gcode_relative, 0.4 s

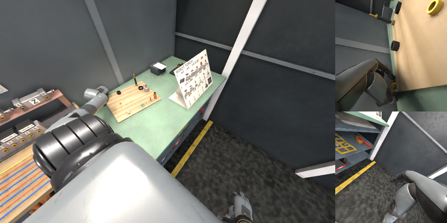R 293 -197 749, 1 1 -100, 100 0 1, 96, tips 17 -13 122, 29 106 123, 6 107 125, -18 107 121. L 288 887 820, -8 61 -79, -95 -28 -13, 20, tips 17 -21 123, 26 -72 125, 6 -44 75, -13 -41 67. Base. Head 40 52. Camera 108 49 1459, 48 40 -78, 64 -77 0

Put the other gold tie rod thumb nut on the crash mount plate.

T2 G91 G1 X-0.7 Y-0.1 Z0.3 A0.9 B-7.3 C-0.1 S20.1
